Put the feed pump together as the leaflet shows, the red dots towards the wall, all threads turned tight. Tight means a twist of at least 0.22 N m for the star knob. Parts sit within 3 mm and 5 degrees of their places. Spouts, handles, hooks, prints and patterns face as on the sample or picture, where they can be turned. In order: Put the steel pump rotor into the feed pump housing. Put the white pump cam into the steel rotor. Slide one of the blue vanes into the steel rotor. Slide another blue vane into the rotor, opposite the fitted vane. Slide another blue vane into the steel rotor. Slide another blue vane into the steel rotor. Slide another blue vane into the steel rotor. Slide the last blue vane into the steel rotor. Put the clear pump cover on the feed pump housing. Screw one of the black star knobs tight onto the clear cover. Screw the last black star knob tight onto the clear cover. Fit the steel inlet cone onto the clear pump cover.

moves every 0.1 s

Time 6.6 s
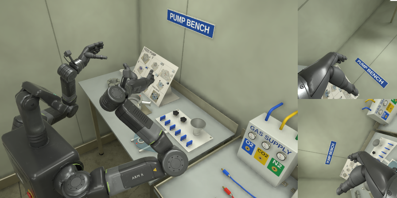C536 R490606451490485598591538515096t515488623i521606624m504606625r487607622l472604602e522655373 L440614519595497531531529409096t515512623i521394624m504394625r487393622l472396602e380697500

R499499499 L499499499
R499497498 L499496498e505500497
R498491498e499490495 L498490498e514498492
R498483497e498482491 L498483497e520493487
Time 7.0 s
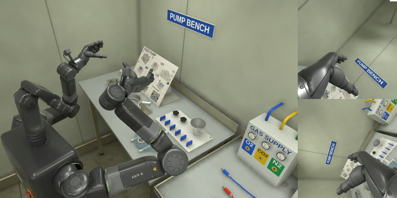C536 R490603451490485598591538515096t515488623i521606624m504606625r487607622l472604602e521653373 L439612519595497531530529409096t515512623i521394624m504394625r487393622l472396602e382696499

R498477497e497476489 L498477497e521488484
R499472498e497472490 L499472498e521481483
R499469499e496471492 L500469499e519478484
R500472499e497473493 L500472500e515478486
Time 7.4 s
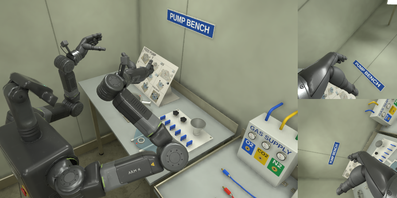C536 R490592450490484598591538515096t515488623i521606624m504606625r487607622l472604602e520642369 L439601518595497531530529409096t515512623i521394624m504394625r487393622l472396602e390689493

R500475500e498476493 L500475500e511480487
R500476500e498476493 L499476500e510480488
R499476499e498477495 L499476499e509481489
R499476499e498477495 L499476499e510479489
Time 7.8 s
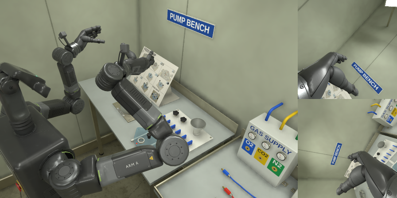C536 R490583450490485598591538515096t515488623i521606624m504606625r487607622l472604602e519632367 L439591519595497531530529409096t515512623i521394624m504394625r487393622l472396602e395680488

R499477499e499478496 L500477499e509481489
R500477500e499477496 L500477500e510480489
R500478500e499478497 L500478500e511480489
R499478500e499479497 L499479500e512480488
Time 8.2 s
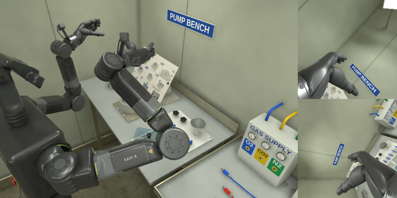C536 R490574451490485598591538515096t515488623i521606624m504606625r487607622l472604602e519623365 L440583519595497531530529409096t515512623i521394624m504394625r487393622l472396602e399672484

R499481499e500480497 L499481499e512482487
R499486499e501484496 L499485499e511487485
R499493499 Le511493487
hold
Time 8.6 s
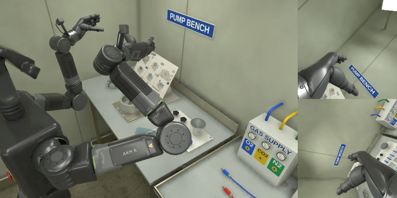C536 R490570450490485598591538515096t515488623i521606624m504606625r487607622l472604602e519616364 L440578519595497531530529409096t515512623i521394624m504394625r487393622l472396602e403666479

hold
hold
hold
hold
B501501500
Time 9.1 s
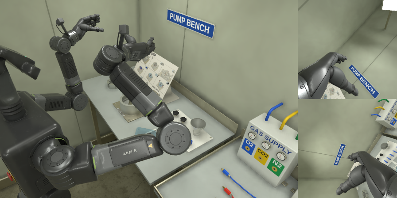C536 R490570451490485598591538515096t515488623i521606624m504606625r487607622l472604602e519617364 L440578519595497531531529409096t515512623i521394624m504394625r487393622l472396602e404666478

B505506500
B510513500
R498499504 B516521500
B522528500
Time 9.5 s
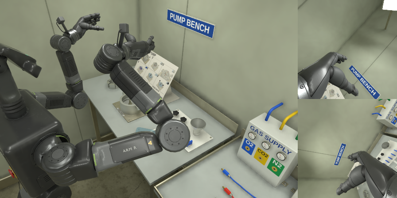C536 R490569455490484598591538515096t515488623i521606624m504606625r487607622l472604602e517617371 L439578524595497531531529409096t515512623i521394624m504394625r487393622l472396602e403666485

B527534500
B532539500
B535544500
B538548500
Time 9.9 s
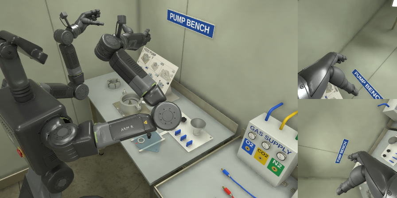C536 R486569478490485598591538515096t515488623i521606624m504606625r487607622l472604602e514617392 L435578546595497531531529409096t515512623i521394624m504394625r487393622l472396602e400666506

B540551501
B542553501
B543555500
B543554500
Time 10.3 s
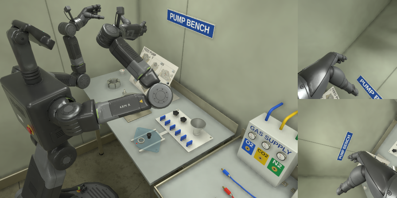C536 R481570507490485598591538515096t515488623i521606624m504606625r487607622l472604602e510617421 L431578575595497531531529409096t515512623i521394624m504394625r487393622l472396602e395666535

B542553500
B540551500
R499498496 B538548500
B535544500
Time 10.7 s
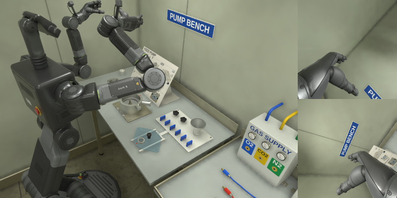C536 R476570536490485598591538515096t515488623i521606624m504606625r487607622l472604602e505617449 L426578604595497531531529409096t515512623i521394624m504394625r487393622l472396602e390666563

B531539500
B527534500
B522528501
B516521500
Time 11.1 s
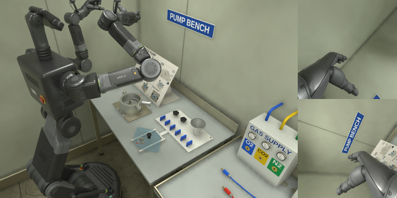C536 R473570556490485598591538515096t515488623i521606624m504606625r487607622l472604602e502616468 L422579624595497531531528409096t515512623i521394624m504394625r487393622l472396602e387666582

B511513500
B505506500
hold
hold
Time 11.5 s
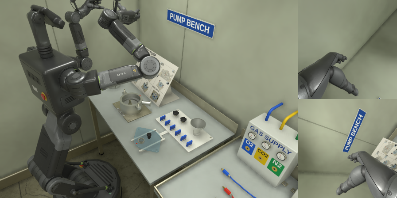C536 R473570559490485598591538515096t515488623i521606624m504606625r487607622l472604602e501617473 L422578628595497531531529409096t515512623i521394624m504394625r487393622l472396602e386666587

hold
hold
hold
hold
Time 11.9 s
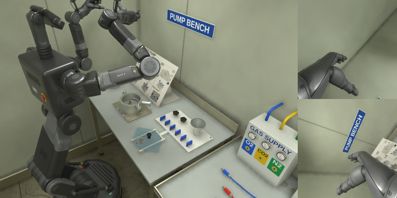C536 R473570559490485598591538515096t515488623i521606624m504606625r487607622l472604602e501617473 L422578627595497531531529409096t515512623i521394624m504394625r487393622l472396602e386666586

hold
hold
hold
hold
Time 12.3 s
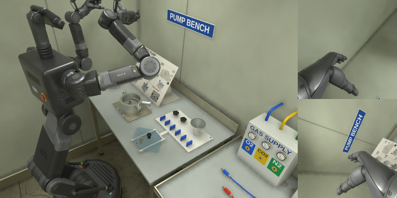C536 R473570559490485598591538515096t515488623i521606624m504606625r487607622l472604602e501617473 L422578627595497531531529409096t515512623i521394624m504394625r487393622l472396602e386666587

hold
Lm500503500
Li498500500m500520498r500513502l500503502
Li496500500m500547483r501546492l502524507
Li495500500m502556459r502561468l506556494
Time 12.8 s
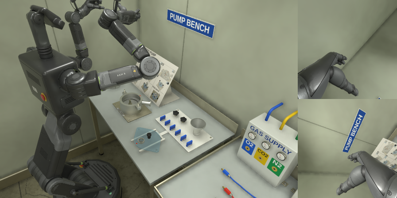C536 R473570559490485598591538515096t515488623i521606624m504606625r487607622l472604602e501617473 L422578628595497531531529409091t515512623i519394624m504417622r488411623l472402606e386666587

Lm502540454r502550450l507561465
Li498500500m502516467r501521456l504539454
Lr501505475l502510464
Lm500500496l500500488
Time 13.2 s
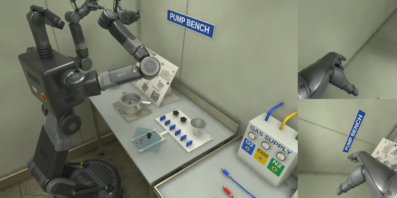C536 R473570559490485598591538515096t515488623i521606624m504606625r487607622l472604602e501617473 L422578627595497531531529409071t515512623i516395624m506456576r489460570l478462565e386666586

Lr501500496l501500497
Rm500497500 Lm500500499l501500498
Ri498500500m500480498r500487501l500497502 Ll500499497
Ri496500500m501453483r500460494l502476507
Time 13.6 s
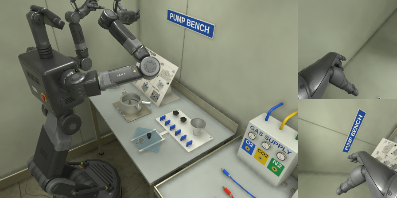C536 R473570559490485598591538515096t515488623i520606624m504594625r487599622l472602603e501617473 L422578628595497531531529409072t515512623i516395624m506456574r490460566l479461560e386666586

Ri495500500m502444459r502439468l506444494
Rm502460454r503449451l507439465
Ri498500500m501484467r502475452l504461454
Rm501497486r501495473l502490464
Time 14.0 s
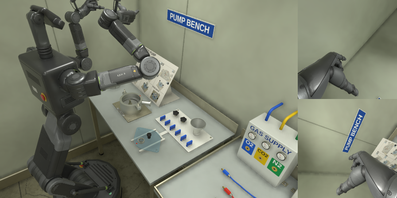C536 R473570559490485598591538515071t515488623i516604624m506544577r490540571l478537569e501617473 L422578628595497531531529409072t515512623i516395624m506456574r490460566l478461560e386666586

Rl500500488
Rt500501500i500499500l501501494 Lt500499500i500501500
R497504503499499502500t500506501i500493501 L501502499501501502500t500494502i500506502e492502505
R494511507497498505500t500512501i500489501 L505507500502502506500t500489501i500511501e482503512
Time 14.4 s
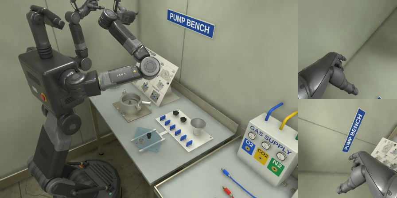C536 R472571560489485598590540516066t515491624i516600625m506544575r490540566l479539560e501617473 L423579627595498530529530409067t515509624i516398625m506456574r490460566l478461560e385666587

R490519514494496509500t500515501i500486501 L509511501503503510500t500485501i500515501e474504517
R487526520492495513500t500513500i500486500 L512514501504504512500i500512500e469502519
R486531523490494515500t499512500i499487500 L513516501504505513500t500490500i500510500e472502516
R486534524489494516500t499514500i499487500 L513517501505505513500t499488500i499512500
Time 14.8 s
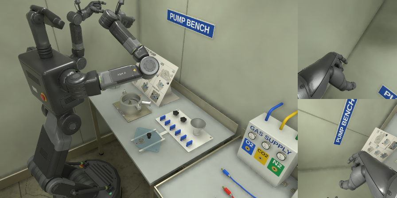C536 R468582568484494599581557516040t515508624i515583625m506544575r490540566l479539559e500620479 L428586628596513526519539410043t515494625i516414626m506456574r490460566l478461560e375667594

R486534522489494517500t500514500i500488500 L513516500505505513500t500488500i500512500
R486535520489495517500t501508500i501493500m500500499r500500499 L514515499505505513500t500489500i500510500
R485534518490496517500t500498500i500499500r500501500 L513516498505505513500t500492500i500505500
R485534517489497517500t500501500i500499500r500500501 L512517499505505513500t500496499i500507499r500500499
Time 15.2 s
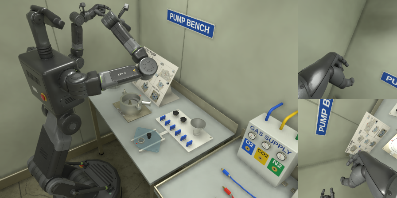C536 R462597576478504597564576511028t515516624i515575625m506544574r490540566l479539559e497625487 L434593628594529521505547412025t515481625i515426626m506456574r490460566l478461560e370668596

R485533515489498517500t500507499i500492499r500501500 L511518499505505513500t500502500i500501500
R484533513489499517500t502526494i503474493m500500497r500500497l500501498 L511518499505506513500t501500500i500501500
R484533511489500517500t500501500i500501500m500500501r500499500l500500501 L511519499505506513500t501485497i501514497m500500498r500500499l501500498
R485533510488500517500t500495501m500500501r500499501l500500501 L510519499505506512500t500498500i499500500m500500501r500500501l501500500
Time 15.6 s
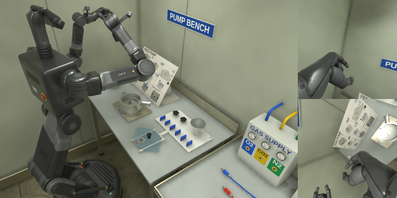C536 R456611582475514596544590498010t516529623i516564623m507544573r490540565l479539559e494631493 L438602628588544516489552415014t516474623i516434624m506456573r490460565l479461559e366668598

R486532509488501517500 L509519499504506512500m500500501r500500501
R486531507488502517500i499505501 L509519498504507512500m500500501l500500501
R486530506488503517500 L508520498505507512500
R486529505489503517500t500499500 L507521498505507512500i500499500
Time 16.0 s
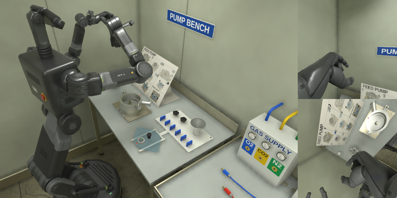C536 R450624585473524593521596482023t515521624i515574625m507544574r490540566l479539560e491636499 L441611628581557511473554420023t515480624i515427625m506456574r490460566l479461560e362668599

R486528504489504516500 L507521498505507512500
R487527502488505515500e489518512 L506520498505508512500
R488527502487506515500e489517511 L505521498505508511500
R488526502488506516500e493513506 L504521498505508511500
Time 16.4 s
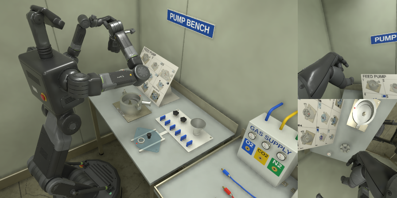C536 R445636587473534590499594465023t515520624i515574625m507544574r490540566l479539560e487643503 L443620628572569507456553428023t515480624i515427625m506457574r490460566l479461560e358668600

R488525501488507515500e498505501 L504522498505509511500
R489524500488508515500e498505501 L504522497505509511500
R490523499487508514500e496507503 L503522497505509511500
R490522499488508514500e498505501 L502522497505509510500
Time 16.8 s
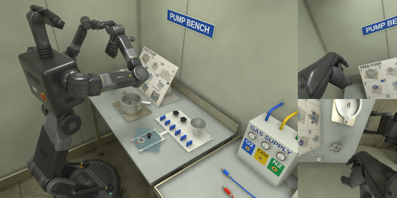C536 R441646588475544587476584451023t515520624i515574625m507544574r490540566l479539560e486646504 L444630627561579504440550438023t515480624i515427625m506457574r490460566l479461560e355668601

R490521499488509514500e499504500 L501523497504510510500
R491521499488510513500e499501501 L500523497504510510500
R491521499487510513500e500500500 L499523497505510510500
R491519499487510513500e499501501 L499522497505511509500
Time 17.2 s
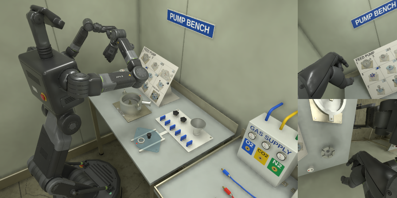C536 R437656588478554581454568442023t515520624i515574625m507544574r490540566l479539560e486647504 L444640626550587501425544450023t515480624i515427625m506457574r490460566l479461560e351668602

R493518499488511512500e496507503 L498522497504511509500
R493518499488511512500 L498523497504511509500
R494517500488512511500 L497523496504511508500
R494516500488512511500 L496522497504512508500
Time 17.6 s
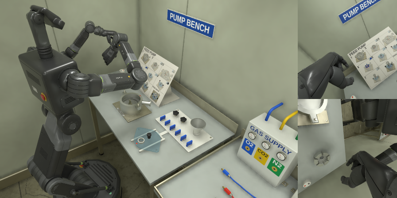C536 R434664588481564574435549441023t515520624i515574625m507544574r490540566l479539560e484650505 L443650626540592499414537465023t515480624i515427625m506457574r490460566l479461560e349668602

R495516500488512511500 L495522497503512508500
R495515500488513511500 L494523497503512507500
R496515500488513510500 L493523496503513506500
R497514500488513509500 L492523496503513506500
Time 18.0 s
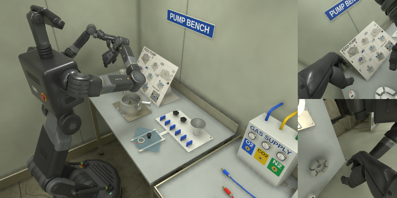C536 R433671588484574565420529448023t515520624i515574625m507544574r490540566l479539560e482654506 L440660625530595497406529483023t515480624i515427625m506457574r490460566l479461560e346669602

R498514501488514509500 L492522496503513506500
R498513502488514509500 L491522496503513506500
R499513502488514509500 L491522496502514505500
R499513502488515509500 L490522497502514504500
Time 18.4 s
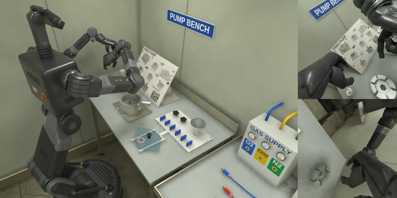C536 R432677589486582555408510461023t515520624i515574625m507544574r490540566l479539560e480658506 L436669624522597495403522501023t515480624i515427625m506457574r490460566l479461560e344670601

R500512503489515508500 L489522497502514504500
R501512503489515508500 L488521496502515503500
R502512504489515508500 L487521496501515502500
R503512504489516508500 L486521496501515502500
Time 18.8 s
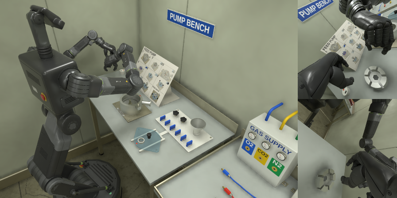C536 R432682591487589544402494481023t515520624i515574625m507544574r490540566l479539560e478661506 L431679623518598494404519522023t515480624i515427625m506457574r490460566l479461560e341671601

R504511505490516507500 L485520497500514501500
R505510505490516507500 L485519497500514500500
R506510506490516507500 L484519497500515499500
R506509507490516507500 L484519497500515498500
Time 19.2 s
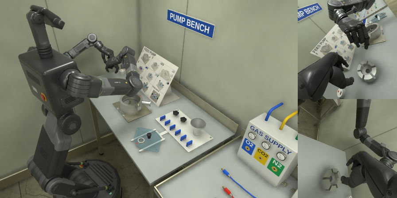C536 R434687593486593534401484505023t515520624i515574625m507544574r490540566l479539560e477663506 L424687622516598490411519541023t515480624i515427625m506457574r490460566l479461560e338673600

R507509507490517506500 L483519497499514498500
R508509507490517506500 L483519497499514497500
R508509507491517506500 L488523494499513497500
R509509508491518507500 L495528491499511497500
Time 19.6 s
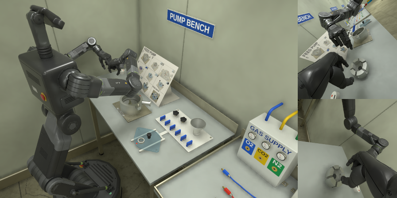C536 R437691596485596524407478530023t515520624i515574625m507544574r490540566l479539560e476664506 L419696621518597486421523556023t515480624i515427625m506457574r490460566l479461560e336675598

R510509509492518506500 L503528489500507498500
R511510510492518506500 L507522490
R506515512492516505500 L507513493
R500521513493514505500 L503505496
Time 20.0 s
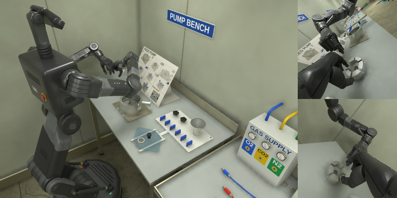C536 R440697601482597516419476554023t515520624i515574625m507544574r490540566l479539560e475665506 L421704618519597485423524560023t515480624i515427625m506457574r490460566l479461560e337679595

R495523512496509503500
R493520509
R494512505500501500500
hold
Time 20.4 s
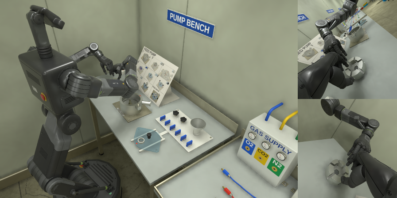C536 R438704605480597514423476559023t515520624i515574625m507544574r490540566l479539560e471668509 L421704618519597485423524560023t515480624i515427625m506457574r490460566l479461560e337679595

hold
hold
hold
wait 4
R500498497 L500498497
